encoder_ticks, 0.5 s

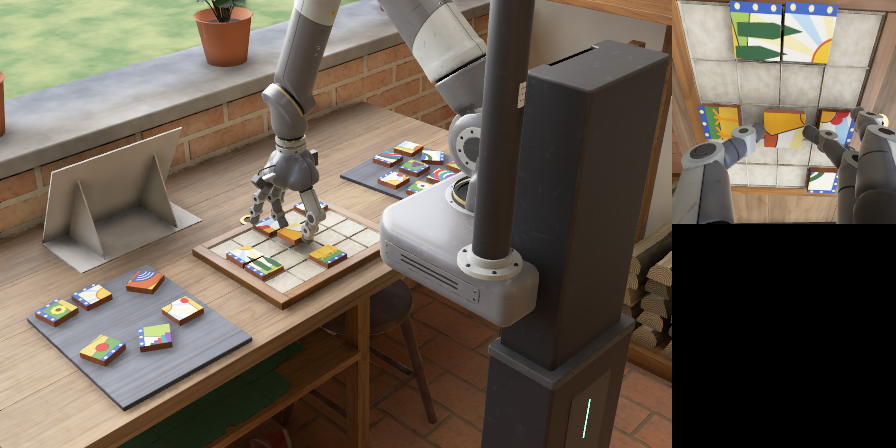R joints -8 37 -4 119 -1 28 -10, 519 37 53, 0 0 -100, 100 3 0, 50, tips 0 -38 176, 30 96 176, 0 35 178, -30 95 176. Torso joints 820. Base. Camera -649 971 906, 65 -58 -49, -67 -74 -2
1953,2469,1999,3400,2039,2371,1934,50,0,-38,176,30,96,176,0,35,178,-30,95,176,820,0,0,2048

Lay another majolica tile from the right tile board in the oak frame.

1954,2483,2000,3404,2046,2342,1941,49,0,-39,176,30,96,176,0,36,178,-30,95,176,820,0,0,2048
